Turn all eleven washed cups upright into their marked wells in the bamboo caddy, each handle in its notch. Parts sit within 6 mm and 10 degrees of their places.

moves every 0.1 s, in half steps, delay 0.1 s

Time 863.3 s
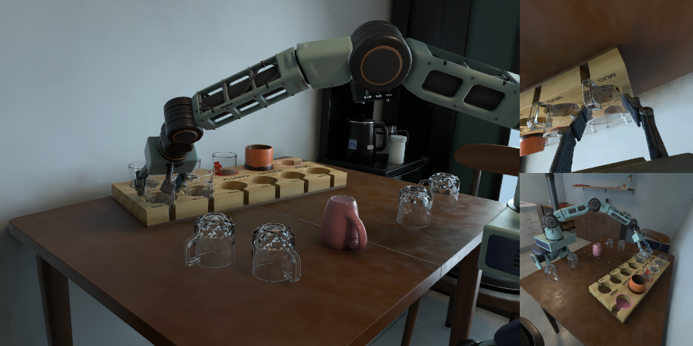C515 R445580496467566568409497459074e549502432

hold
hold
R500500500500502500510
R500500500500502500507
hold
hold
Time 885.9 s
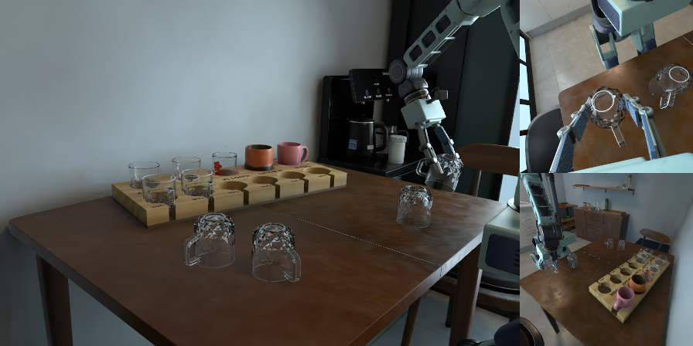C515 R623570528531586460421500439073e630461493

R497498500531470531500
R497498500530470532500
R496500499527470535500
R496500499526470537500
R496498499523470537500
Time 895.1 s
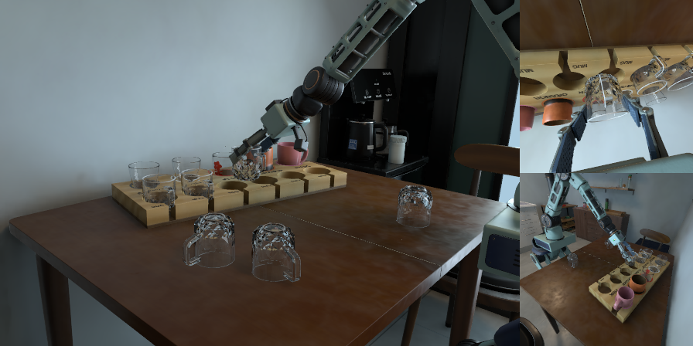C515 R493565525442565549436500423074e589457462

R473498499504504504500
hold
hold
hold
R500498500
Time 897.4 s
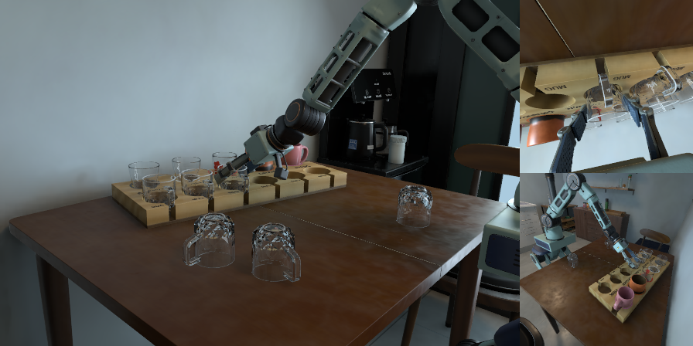C515 R486579525442562553432500427074e578467466

R501502501500500500507
hold
hold
R503496497
R507486493
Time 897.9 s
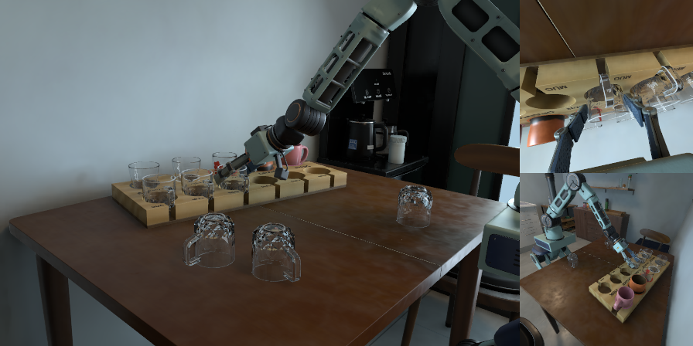C515 R487579525442562553432500427081e578467467

R518470484499500499500
R529454476497502497500
R537458477496504493500
R535478484493506490500
R532492490490508490500
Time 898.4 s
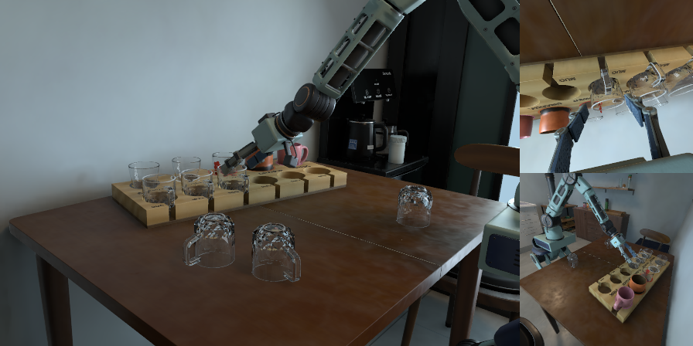C515 R493571521444564553431500427081e584459459

R532494493490508490500
R534494491490506490500e498490448
R530492493491506492525e505490466
R528496494491508492500e521488507
R530502493490508490500e533488535
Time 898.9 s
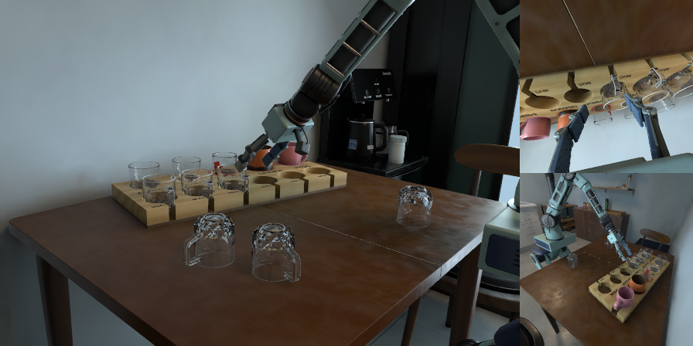C515 R501568518453573550427500432082e586455448

R532506493489508489500e534490542
R531504491487508490500e533490538
R531502494487508490500e529492534
R531502494487506490500e526494528
R552502490480512483500
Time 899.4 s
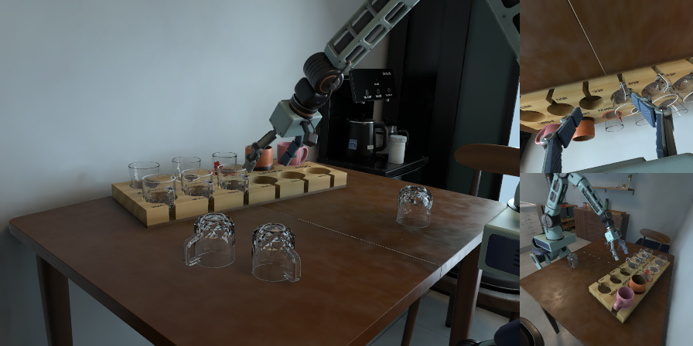C515 R510568516464582545422500438106e594452457

R580504484467520476500
R597504478459524473500
R599504477457522475500e550502555
R600504475456524476500e556508566
R603504478455526478500e557516570
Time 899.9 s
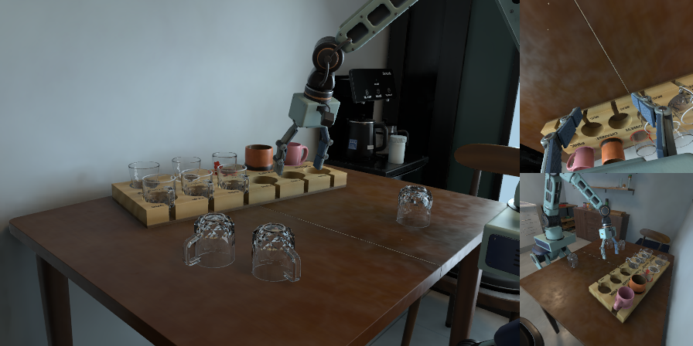C515 R530569511487596523413500452106e606451467

R602504477453524479500e559522572
R602502479452524481500e563528576
R602502479450526485500e571536579
R600504478452526486500e580544579
R600502478450524488500e588554578
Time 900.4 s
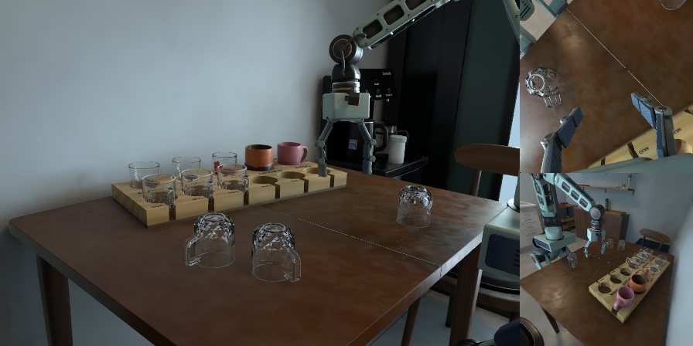C515 R557569505505598480404499473106e623456486

R600502478449524489500e600566576
R599502479452524492500e608578570
R596502479452524495500e615588560
R582502482458520498500e604584543
R565502485466516497500e582574528
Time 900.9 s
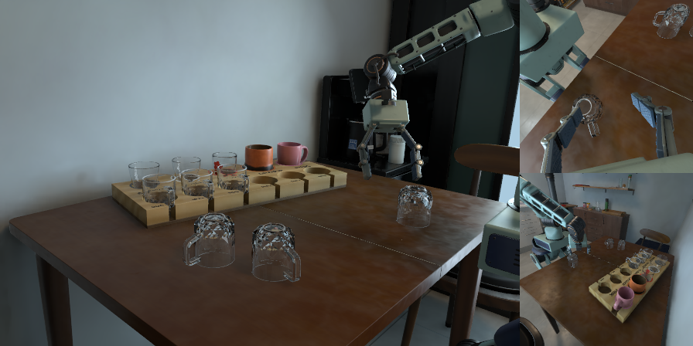C515 R583568499502579439400499495106e652474504

R545502488475510497500e558556515
R530502493484506499500e537538508
R514502497e518520504
R504500499499500499500
R500500500499500499500
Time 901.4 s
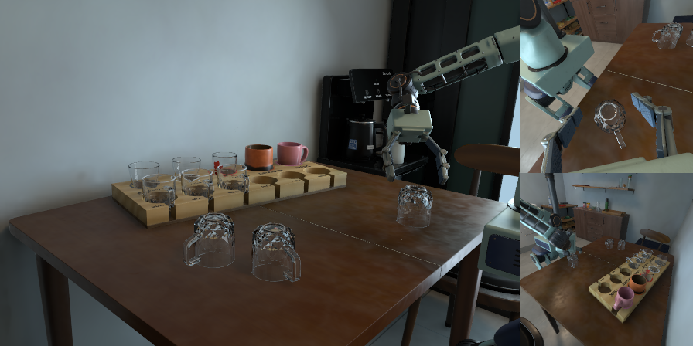C515 R595568497496566425400499505106e667487508

hold
hold
R500510500
R500520500e510524510
R500534500e517544517
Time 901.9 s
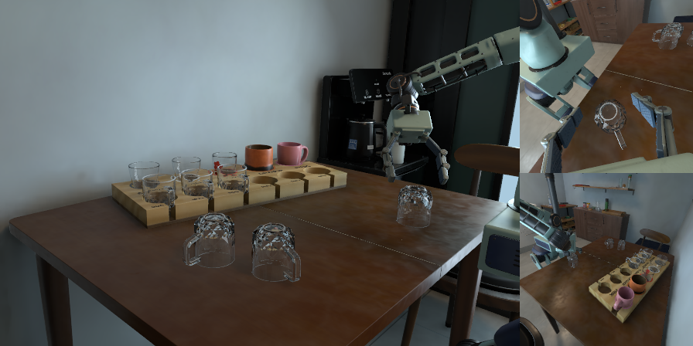C515 R595569497496565424400500505106e666488508

R501544499e520556520
R500546500e516558518
R500540500e510542513
R500528500
R500518500500500500460
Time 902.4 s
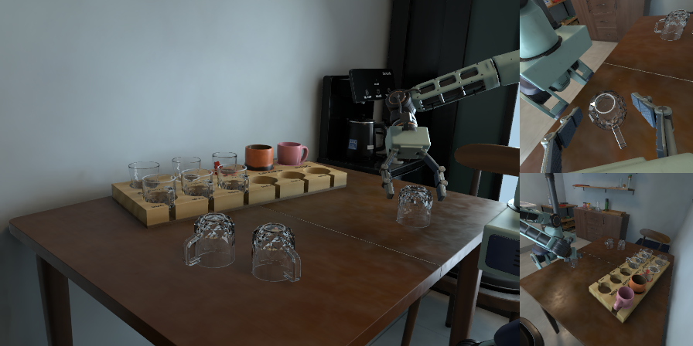C515 R595580497496565424400500505106e670501513

R500508500500500500460
R500502500501500501460
R500500500501500501463
hold
hold
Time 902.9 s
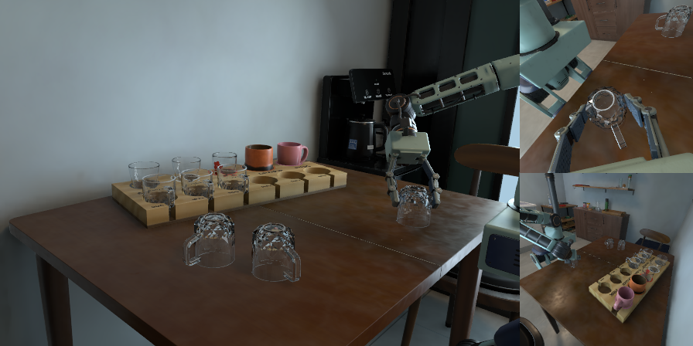C515 R595582496496565424400499505074e671502513

R500498500501500499490
R500488500501500499490
R496476499503500500500
R484456493513500498500
R473442488524500498500e500442475
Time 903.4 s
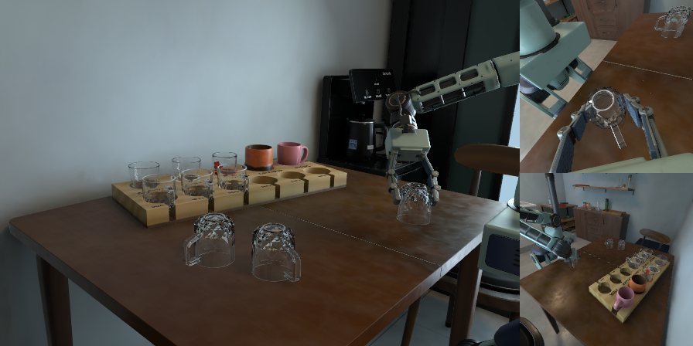C515 R595580496496566425400500505073e671500512

R459448482538498498500e495438470
R447464479547498498500e481424465
R440480475552500498500
R439492474555500498500
R438500475555500498500
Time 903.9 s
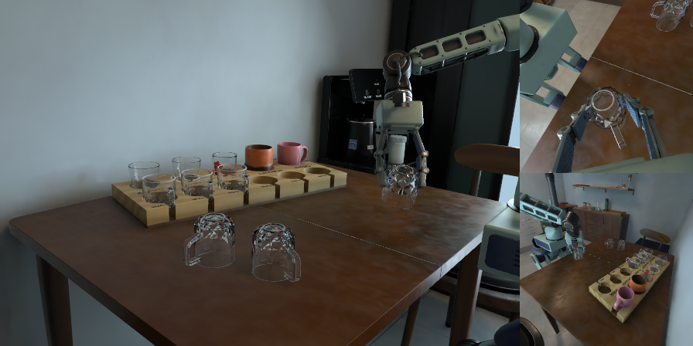C515 R583569491499589455400501504073e666480503

R438500475555498498500
R439498476554498500500
R439498476555498501500
R442498476552498498500
R447498479547500498500e395458425
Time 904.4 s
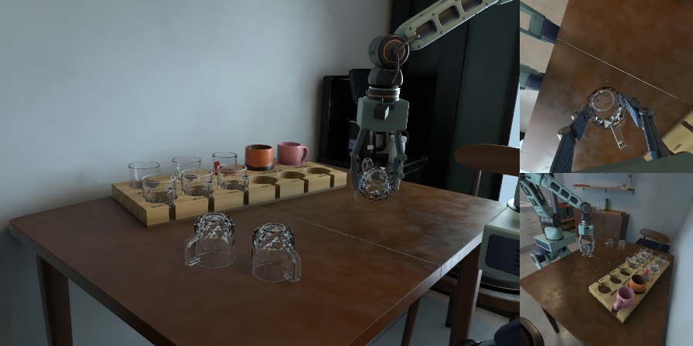C515 R566570485501600507400501503073e641454484

R450500482544500501500e405486463
R455504481541498501500e404510492
R455510481540498500500e395526507
R456520482537500500500e381540507
R460532483535500501500e376548498
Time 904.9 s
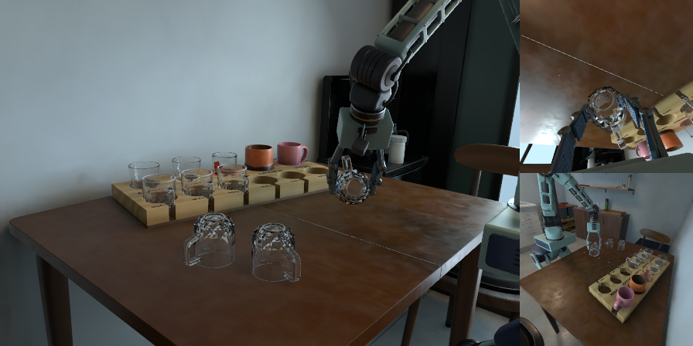C515 R553571479502588548400501502073e612452474

R470534485527498501500e398546492
R483528489517498500500
R493516496
hold
R500500500500500500500
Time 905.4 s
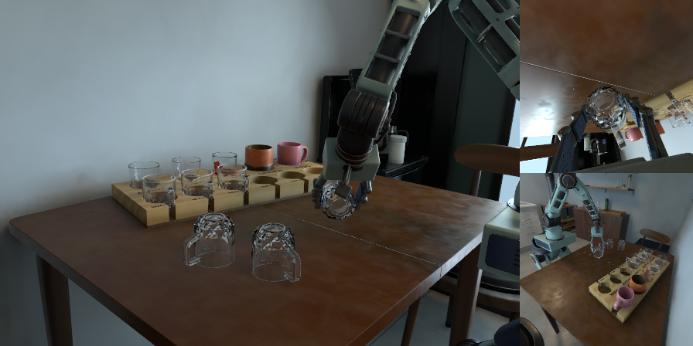C515 R546578476502576565400500502073e589462474

hold
hold
R501504499
R501510499
R500520500
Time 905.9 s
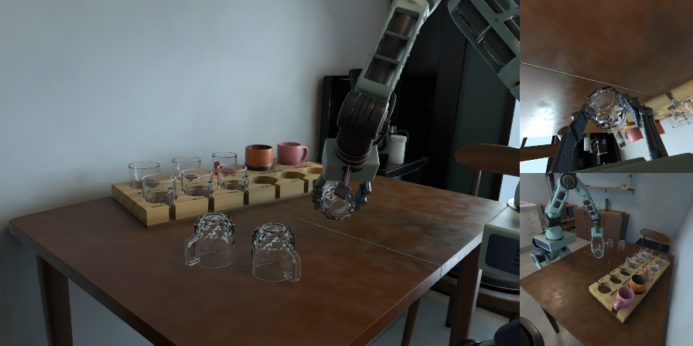C515 R546579476502576565400500502073e588463474

R500528500
R499528499
R501524499
R500514500
R500508500500500500510
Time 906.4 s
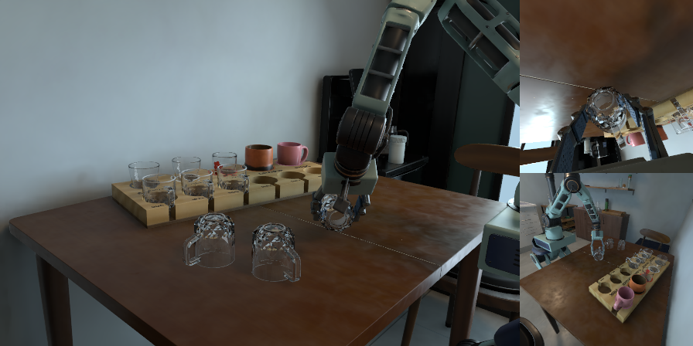C515 R546586476502575566400501502073e583467475

R500504500500500500507
hold
hold
hold
hold
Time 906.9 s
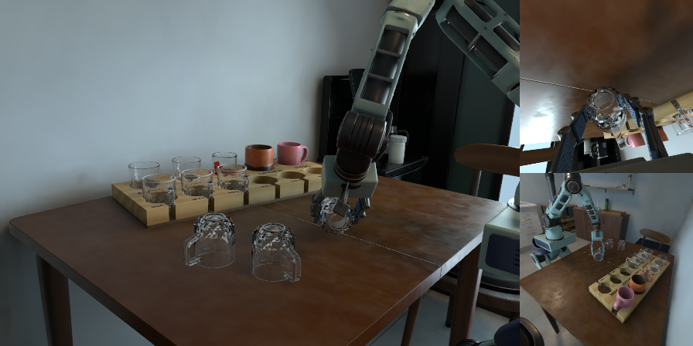C515 R546587476502575566400500502073e583468475

hold
hold
R500498500499500501500
R501500501493500501500
R501500504486500500500
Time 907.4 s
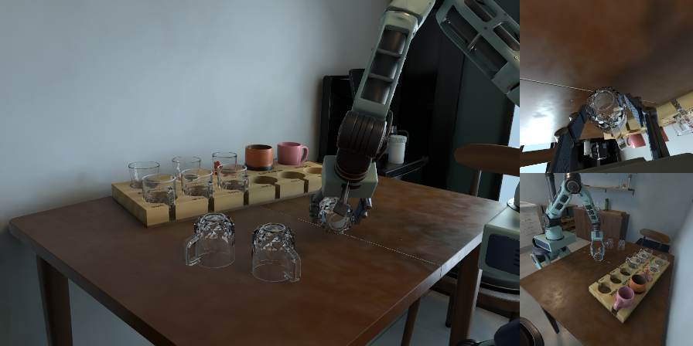C515 R546587476501576565400500502081e583468475

R500502508472500500500
R499502510459500499500e582482553
R502500513452500500500e595490563
R500502514448500502500
R500502514448500502500
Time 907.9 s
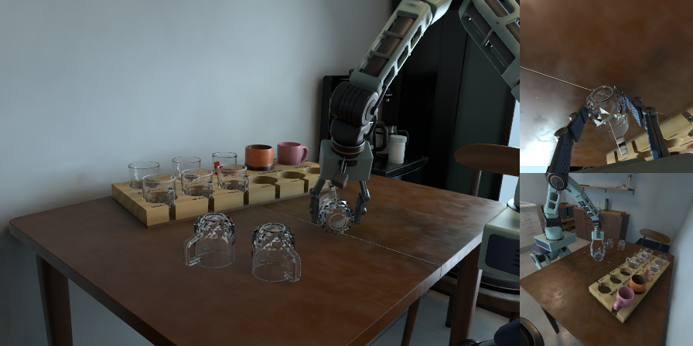C515 R546587479502593536400501502081e600464486

R499502513448500502500
R499500513448500502500
R500500514448500502500
R500500514448500502500
R502500513448500502500
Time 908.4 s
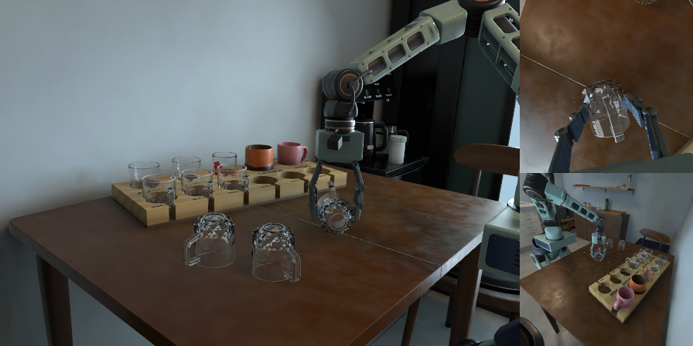C515 R546587482500599487400501502081e621476506

R502500513451500502500
R500500511452500500500
R499500510458500500500
R500502508467500502500
R501500504479500502500
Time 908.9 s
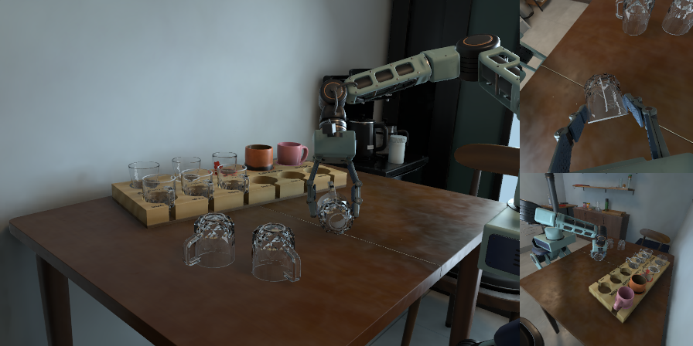C515 R546586486499584446400500502081e631501521

R500500503486500500500
hold
hold
hold
hold
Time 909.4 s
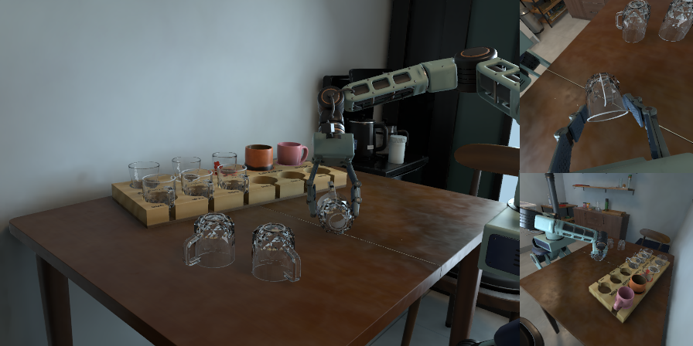C515 R546586486499579438400500502081e632508523

hold
R500500500500500500482
hold
hold
hold
hold
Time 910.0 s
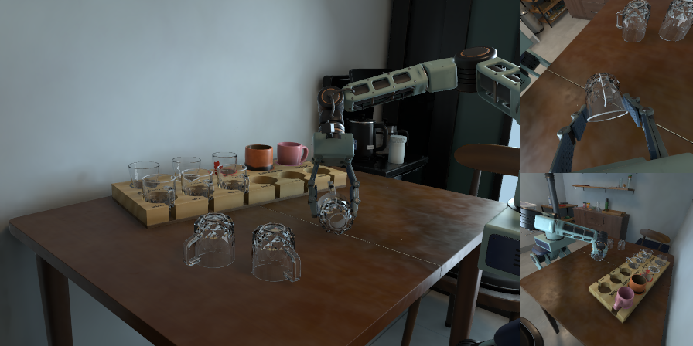C515 R546586486499579438400500502074e632508523

hold
R500498500504500499500
R500496500511500500500
R501490501523500500500
R501484504534500500500
R500480503544500498500
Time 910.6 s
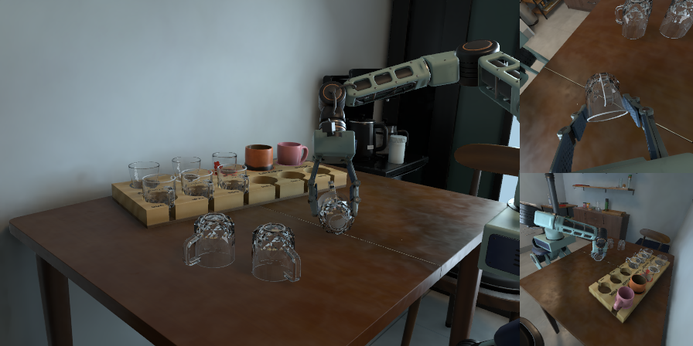C515 R546585486499584446400500502074e632502521

R500478503549500498500
R499474504549498498500
R497472506548498500500
R490462513545494500500
R483448526540488500500
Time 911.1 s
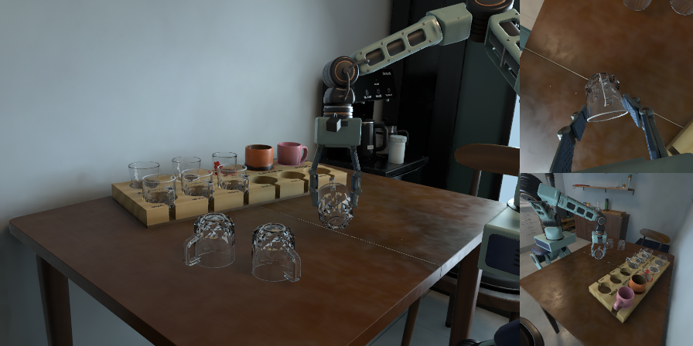C515 R546580488500599489400500502074e627476507

R473442541534482500500
R461444554531476503500
R452456565531472505500
R447472571533468507500
R444488574534464508500
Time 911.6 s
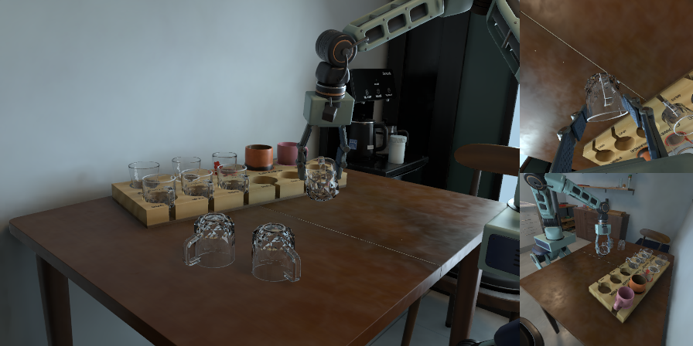C515 R537566500496597523402500483074e621465496

R441494577535464512500e490504502
R441498580535464515500e499508507
R441498580534462517500e503510511
R441498580531462520500e507514515
R444500574528464522500e513520524
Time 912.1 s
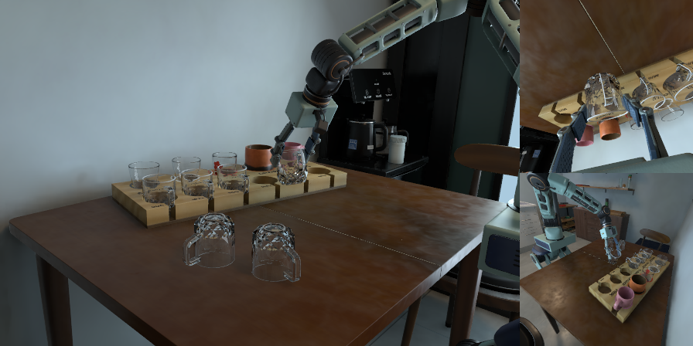C515 R521565521473584548413500451074e618466497

R448500567527466521500e514528531
R457500556521472518500e517534534
R469500543516480515500
R482500527509486511500
R492500514506492506500
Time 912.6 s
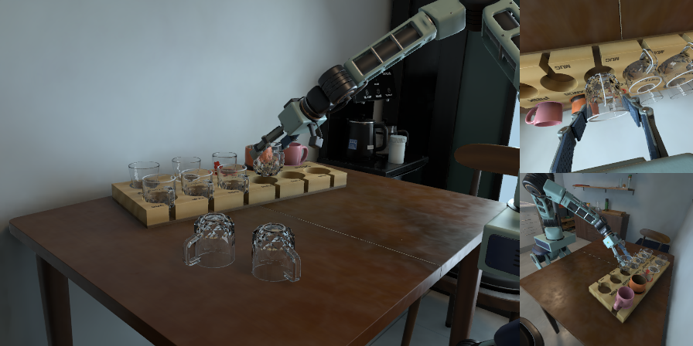C515 R508564538446565553430500429074e621473504

hold
hold
hold
hold
hold
R500504500
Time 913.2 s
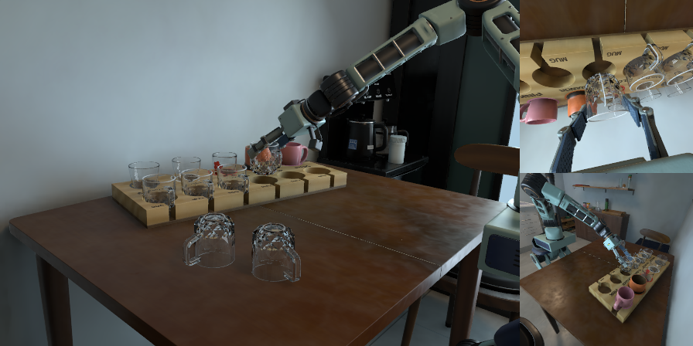C515 R506564540442562553432500426074e622475506

R499508501
R499516501
R500524500
R500530500
R500532500
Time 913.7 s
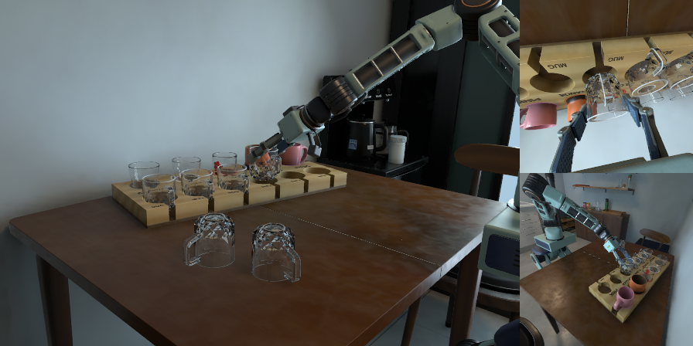C515 R506569540442562553432500426074e621478507

R500530500e494526517
R501528499e496524516
R500522500e497518511
R501518499e497514509
R500512500e497510506
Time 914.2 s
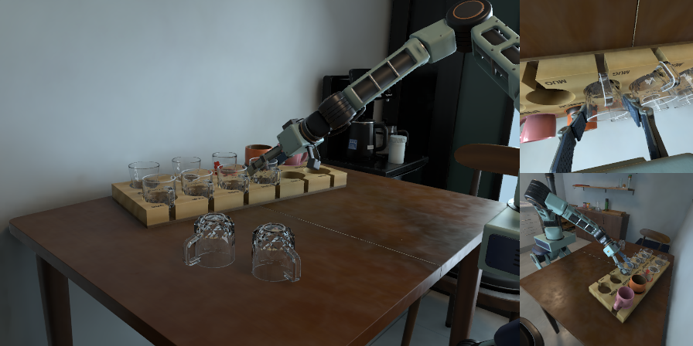C515 R506577540442562553432500426074e620484511

R500506500e499506501
Re500502500
R501502499
hold
hold
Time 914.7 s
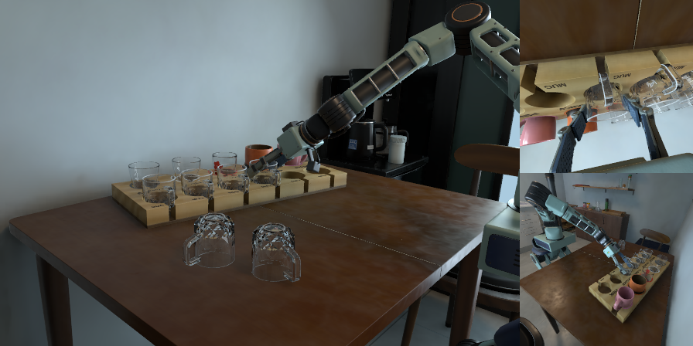C515 R506578540442562553432500426074e620485512

R500504500499500499510
R500504500499500499507
hold
hold
R503494497
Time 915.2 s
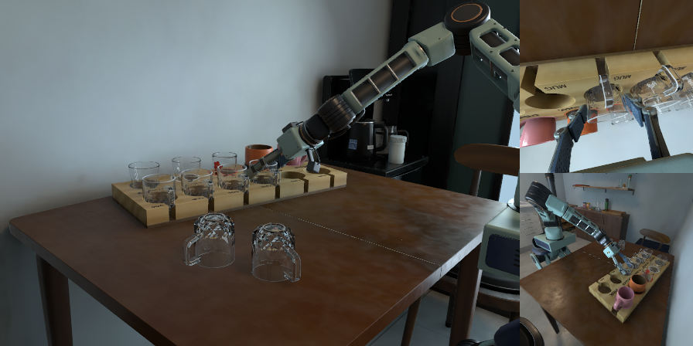C515 R506578540442563553432500426081e619486512

R507484493
R515470484
R522456474499504499500e515454473
R522454466496514496500e500448463
R515468459490528490500e470454459
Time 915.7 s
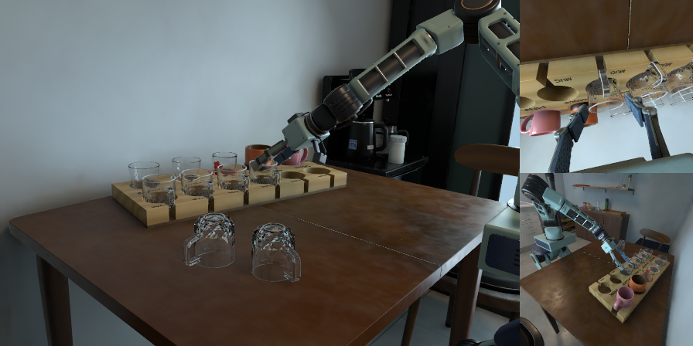C515 R510571536444563554431500428081e622479509

R508486455484538487500e445470462
R504496450483546486500e429488470
R501500448480550486525e423504475
R500504446477552489500e428512482
R501502445477552492500e433518485
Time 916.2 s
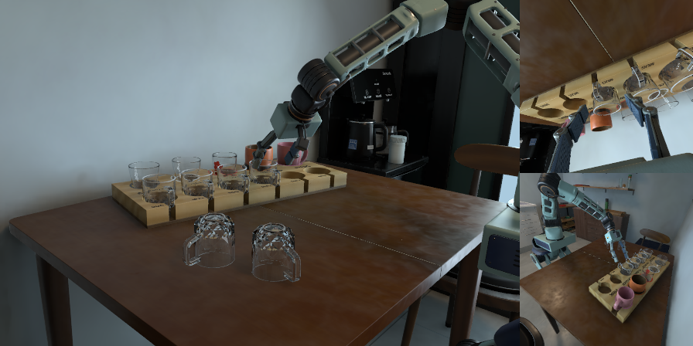C515 R512568523474577559408500460086e608473500

R501502445476550493500
R501504445476550496500
R501502448476550499500
R500502446476550502500
R500502449476550504500
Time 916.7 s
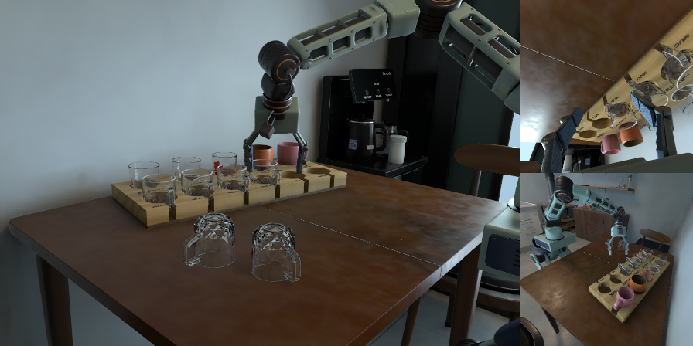C515 R513568508504589544400500507106e593478496

R500502446476550504500
R500502446476550507500
R500502446479550510500
R500502449479550513500
R498502448480548514500e514504514
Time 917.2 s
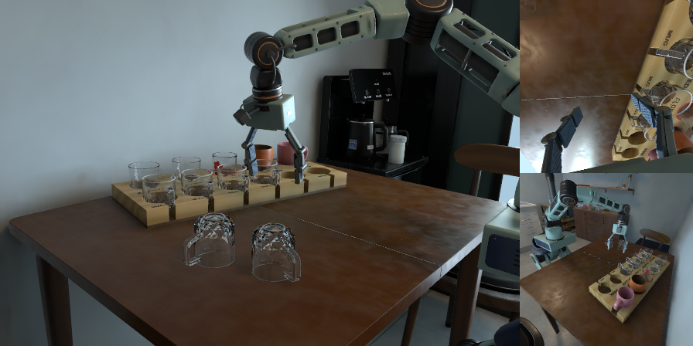C515 R513569493513597520415500553106e588481495

R498500448482548516500
R497502446482550519500
R498500448483550520500
R498500448486550520500
R498500448487548521500
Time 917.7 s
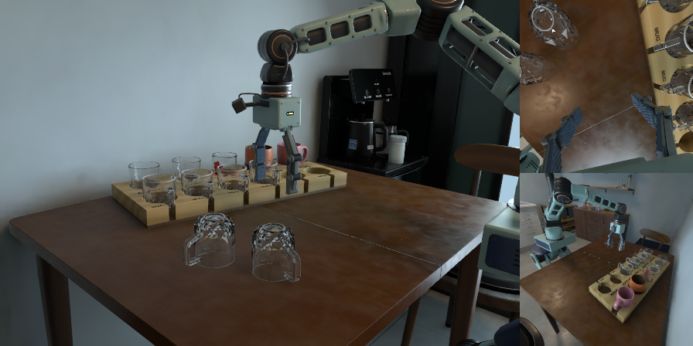C515 R512569478501600500449500586106e594479498

R498502448489550523500
R497500449493550524500
R495500448496550524500
R497500449496550524500
R498500451499550524500
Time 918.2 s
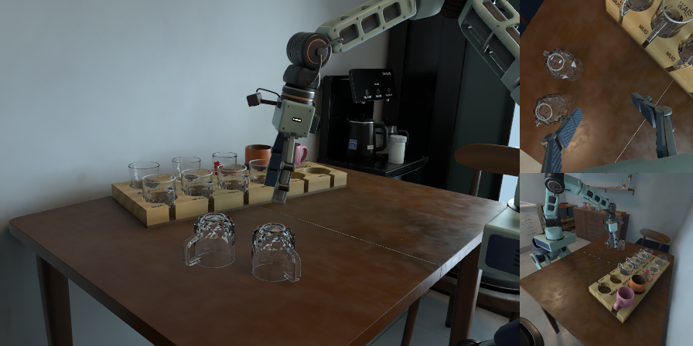C515 R511569464478598499494500600106e603468492

R498498448502550524500
R498500448504550524500
R498500451506550523500
R498500451509550523500
R498498451510550521500
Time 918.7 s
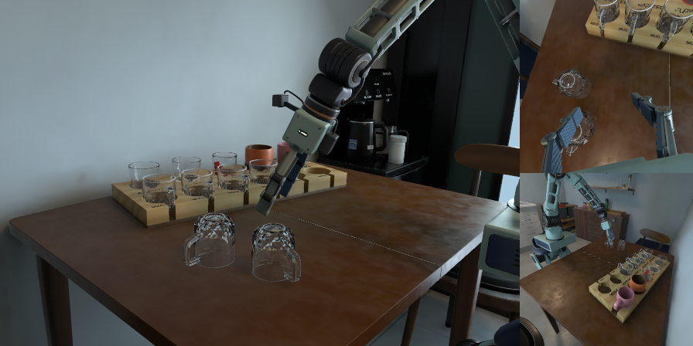C515 R511569450461590517540500592106e603451466

R497498449513552521500e450506440
R497498452514552520500
R497500452516550518500
R500500452519548515500
R501500456517544511500
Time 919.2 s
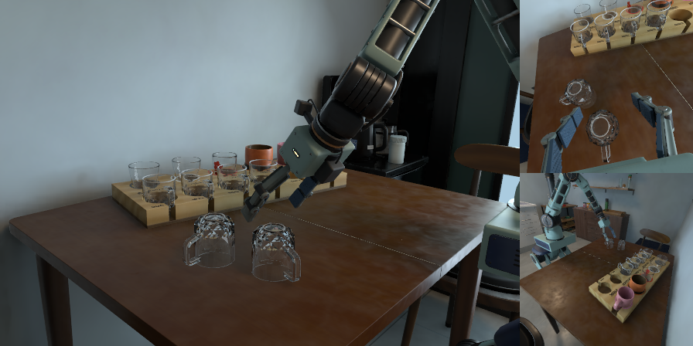C515 R511569437461578549578500563106e588454448

R500500463514536508500
R503500475511526506500
R503502483507516504500
R503502491506508503500
R500500497
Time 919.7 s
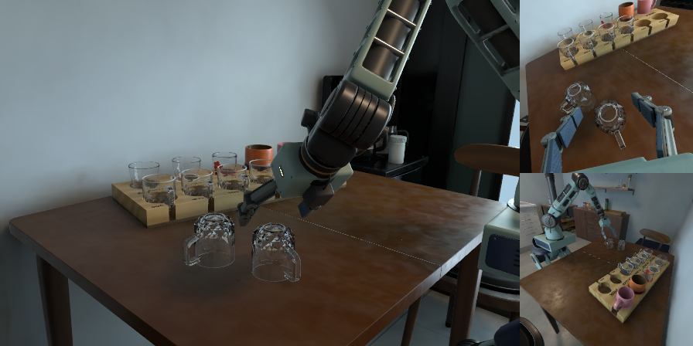C515 R511569430471569566591500540106e573463437

R499500499500500500500
hold
hold
hold
R500508500
R499518501
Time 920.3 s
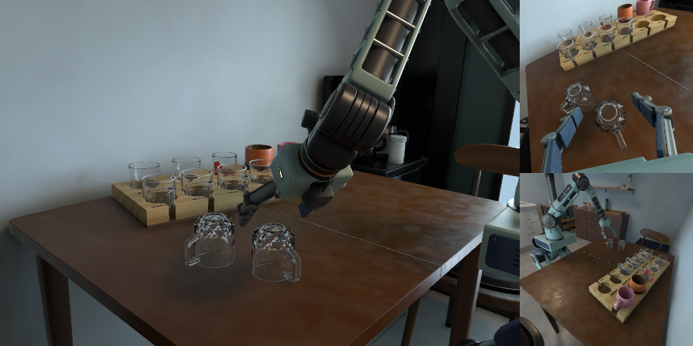C515 R511569429471569567592500540106e573464436

R500534503
R501544501
R501546499
R499540499
R500528500
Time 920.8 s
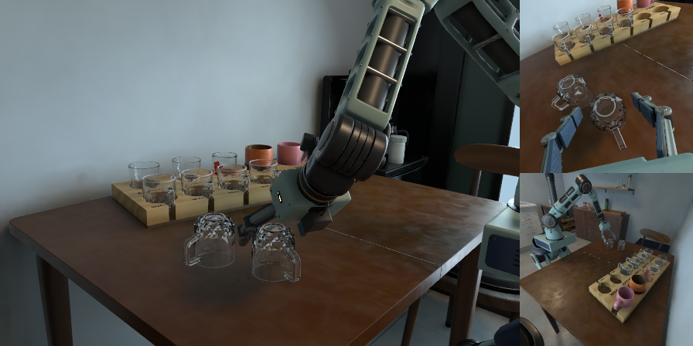C515 R511579429471569567592499540106e568469435

R500516500500500500460
R500508500500500500460
R500502500500500500460
R500500500499500501464
hold
